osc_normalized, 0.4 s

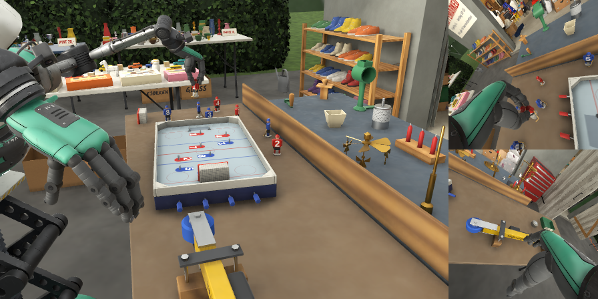R 474 -371 228, -1 1 -100, 99 -17 -1, 96, tips 15 -12 123, 21 106 124, 4 106 125, -13 107 122, -28 104 102. L 531 534 176, 0 1 -100, -71 -71 -1, 8, tips 15 -37 124, 23 -60 125, 5 -60 125, -10 -43 56, -22 -41 51. Base. Camera 655 -782 468, -2 92 -39, 100 1 -3

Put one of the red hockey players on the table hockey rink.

[0.000, 0.000, 0.000, 0.000, 0.000, 0.000, -1.00, 0.000, 0.000, 0.000, 0.000, 0.000, 0.000, 0.000, 0.000, 0.000, 0.000, 0.000, 0.000, 0.000, 0.000, 0.000, 0.074, -0.669, -0.125, 0.000, -0.003, -0.440, 1.00, 0.000, 0.000, 0.000, 0.000, 0.000, 0.000, 0.000, 0.000, 0.000, 0.000, 0.000, 0.000, 0.000, 0.000, 0.000, 0.000, 0.000, 0.000]
